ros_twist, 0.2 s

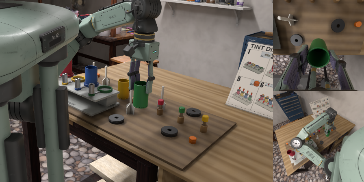R 340 -349 176, 0 -1 -100, -57 -82 1, 48. Base. Camera -534 -393 498, 93 6 -36, 9 -99 6

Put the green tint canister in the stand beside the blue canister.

twist: {linear: {x: 0.179, y: 0.148, z: 0.054}, angular: {x: 0.00, y: 0.00, z: 0.00}}
gripper: {position: 0.039}
cmd_vel: {linear: {x: 0.000, y: 0.000}, angular: {z: 0.00}}
